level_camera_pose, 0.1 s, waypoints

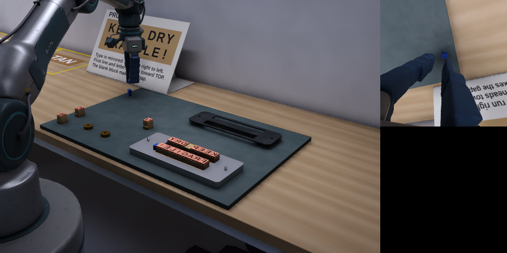R -188 454 1376, -1 100 -2, -35 2 94, 19. Base. Camera 523, 1 41 91, 100 -1 0
R453613594499600498465502594019 B500500500

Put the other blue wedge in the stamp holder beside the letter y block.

R453615596500600499465501594019 B501499500
